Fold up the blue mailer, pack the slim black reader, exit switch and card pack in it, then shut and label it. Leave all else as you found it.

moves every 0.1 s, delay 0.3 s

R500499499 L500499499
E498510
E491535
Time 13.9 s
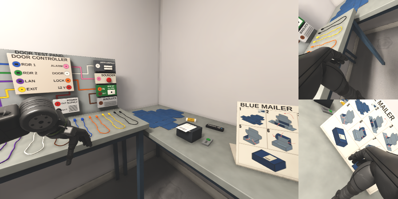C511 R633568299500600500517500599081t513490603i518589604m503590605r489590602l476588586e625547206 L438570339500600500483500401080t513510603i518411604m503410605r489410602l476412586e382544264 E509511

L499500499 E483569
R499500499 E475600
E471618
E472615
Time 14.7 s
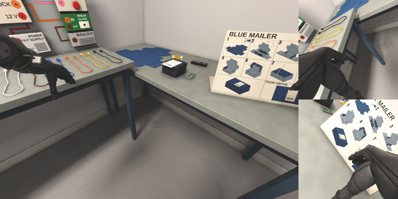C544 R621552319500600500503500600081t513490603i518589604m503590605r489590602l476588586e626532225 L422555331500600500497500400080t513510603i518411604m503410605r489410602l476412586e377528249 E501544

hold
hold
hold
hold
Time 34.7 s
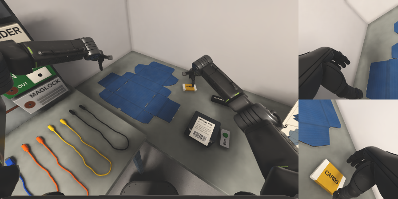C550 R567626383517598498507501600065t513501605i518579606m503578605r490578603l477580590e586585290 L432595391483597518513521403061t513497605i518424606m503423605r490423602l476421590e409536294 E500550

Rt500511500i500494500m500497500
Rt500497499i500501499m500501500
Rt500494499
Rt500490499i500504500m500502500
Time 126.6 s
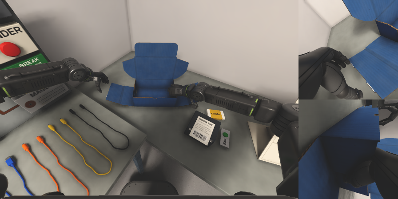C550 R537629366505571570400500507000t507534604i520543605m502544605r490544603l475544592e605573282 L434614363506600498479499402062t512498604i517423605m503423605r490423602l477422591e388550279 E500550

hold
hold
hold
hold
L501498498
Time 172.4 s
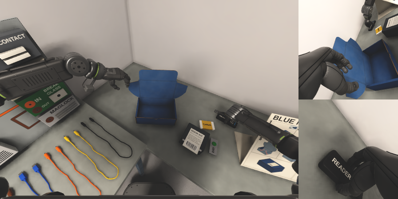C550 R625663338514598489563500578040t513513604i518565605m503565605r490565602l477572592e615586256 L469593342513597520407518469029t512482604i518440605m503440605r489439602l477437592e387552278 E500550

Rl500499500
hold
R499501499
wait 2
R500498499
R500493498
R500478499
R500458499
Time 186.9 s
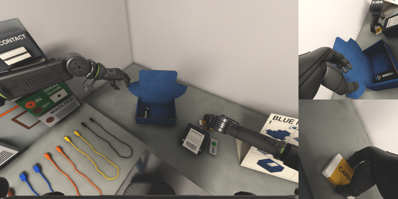C550 R590663330517599498514500599049t513509604i518571605m504571605r489567602l477567592e618586251 L469594342513597520407518469029t512482604i518440605m503440605r489439602l477437592e387552278 E500550

hold
R500499499
R500494499
R500479499
R500458499
R494446500500496500500
R482447502500490500500
R471455506500483500500
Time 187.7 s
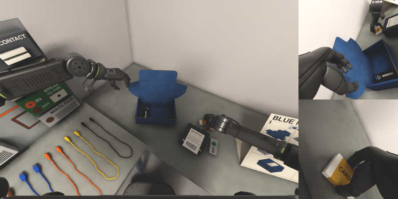C550 R590660329517599498514500599049t513509604i518571605m504571605r489567602l477567592e619583250 L469594342513597520407518469029t512482604i518440605m503440605r489439602l477437592e387552278 E500550

R464462508500478500500
R460468509500476500500
R459473509500475500500
R458479509500475500500
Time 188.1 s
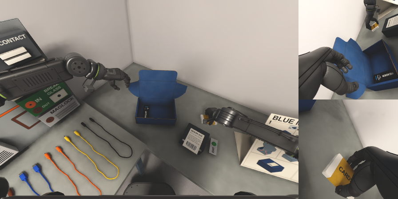C550 R585645331517599500503500600049t513509604i518571605m504571605r489567602l477567592e621578251 L469594342513597520407518469029t512482604i518440605m503440605r489439602l477437592e387552278 E500550

R458486509500475500500
R458490509500475500500
R458493509500475500500e489505522
R458494509501475501500m499494499r501497500e488504523
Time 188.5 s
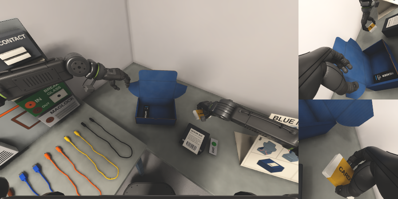C550 R572636334517598504476500597049t513509604i518571605m504571605r489567602l477567592e620578255 L469594342513597520407518469029t512482604i518440605m503440605r489439602l477437592e387552278 E500550

R459494509501475501500
R459494509501475501500
R458493510500475500500
R458494509500475500500
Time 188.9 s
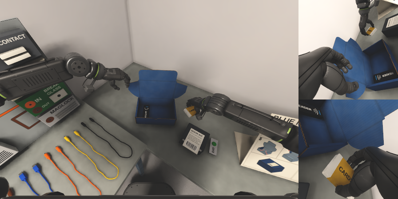C550 R558634338515598509450500587049t513509604i518571605m503571605r489567602l477567592e616579262 L469593342513597520407518469029t512482604i518440605m503440605r489439602l477437592e387552278 E500550

R458494509500475500500
R459494509500475500500
R459493509501475500500
R459495510501475501500
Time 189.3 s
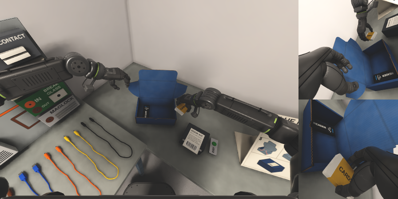C550 R545632341512598512428500570049t513509604i518571605m503571605r490566602l477567592e610581270 L469593342513597520407518469029t512482604i518440605m503440605r489439602l477437592e387552278 E500550

R459498509500475501500
R459504509500475501500
R459510509500475500500
R459516509501475500500
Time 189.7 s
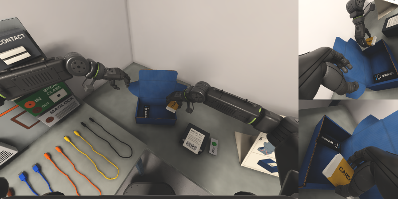C550 R532631345508598515412500547049t513509604i518571605m503571605r490566602l477567592e603582279 L469593342513597520407518469029t512482604i518440605m503440605r489439602l477437592e387552278 E500550

R459519509501475500500
R466516507501479500500
R478510504
hold
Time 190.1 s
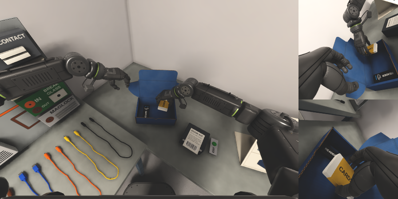C550 R519634348504599516402500521049t513509604i518571605m503571605r490566602l477567592e591584287 L469593342513597520407518469029t512482604i518440605m503440605r489439602l477437592e387552278 E500550

hold
R500499499
hold
R500502499
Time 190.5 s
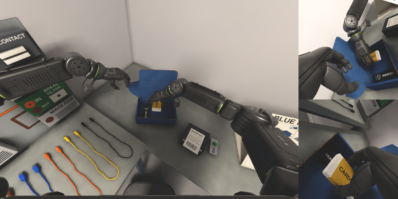C550 R512638350501598517400500506049t513509604i518571605m503571605r490566602l477567592e586586290 L469593342513597520407518469029t512482604i518440605m503440605r489439602l477437592e387552277 E500550

R502519499
R503539499e490514496
R504555498e484520496
R503560498
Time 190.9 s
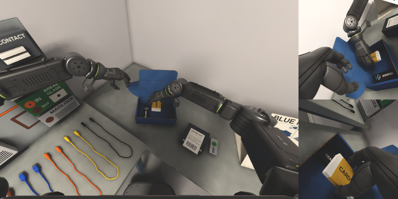C550 R512639350501598518400500506049t513509604i518571605m503571605r490566602l477567592e585587290 L469593342513597520407518469029t512482604i518440605m503440605r489439602l477437592e387552278 E500550

R502550498
R502535498501500499500
R502519498
R501508498
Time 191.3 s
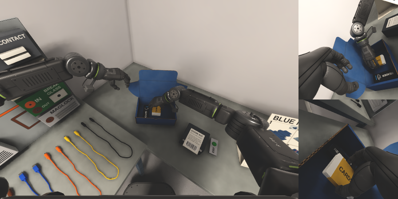C550 R512657350501599517400500506049t513509604i518571605m503571605r490566602l477567592e580593288 L469594342513597520407518469029t512482604i518440605m503440605r489439602l477437592e387552278 E500550

R501502499500500500500t499519498m501494499
hold
hold
hold
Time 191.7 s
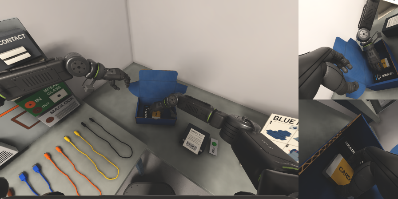C550 R513662350502598518400501506049t513509604i518571605m503571605r490566602l477567592e578595287 L469594342513597520407518469029t512482604i518440605m503440605r489439602l477437592e387552278 E500550

Rt500510499i500495500m500497499r500499500
R500499499t500500499i499500500m499500500r499500500
R500498499t500499500i500501500m500501500r500501500l500501500
R500496499t500499500i500502500m500502500r500502500l500502500
R500487499t500498500i500502500m500502500r500503500l500503500
R500475499t500498500i500503500m500503500r500504500l500504500
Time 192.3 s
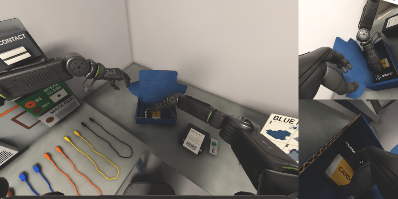C550 R513662350502598518400500506051t512508604i518572605m503572605r490567602l477567592e578595287 L469594342513597520407518469029t512482604i518440605m503440605r489439602l477437592e387552278 E500550

R500462499t500494500i500504500m500504500r500509500l500509499
R499453499t500495500i500503500m500503500
R500447499t500497500
R499448499
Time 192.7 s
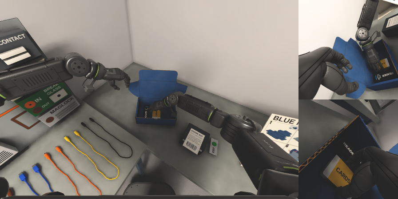C550 R513658350502598518400501506056t512506604i518575605m503574605r490570602l477571592e581593288 L469594342513597520407518469029t512482604i518440605m503440605r489439602l477437592e387552278 E500550

R500461499
hold
hold
R500497499500500501500
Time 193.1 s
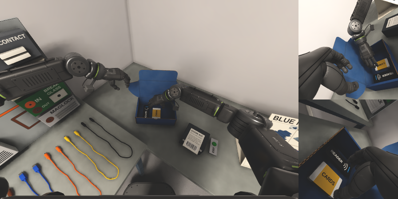C550 R512642350502598518400501506062t512502605i518577605m503577605r490577602l477578591e585587289 L469594342513597520407518469029t512482604i518440605m503440605r489439602l477437592e387552278 E500550

hold
hold
R517498487500502500500e519496491
R535497475500505500500e538494479
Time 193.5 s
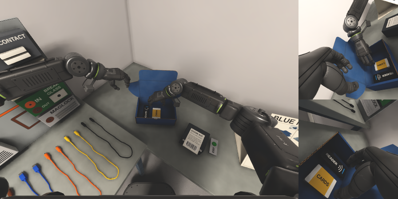C550 R512638350501598517400500506062t512502605i518577605m503577605r490577602l477578591e585586289 L469594342513597520407518469029t512482604i518440605m503440605r489439602l477437592e387552278 E500550

R550496465501507500500e552491468
R556495461501508500500
R557496459500508500500
R556496460500508500500
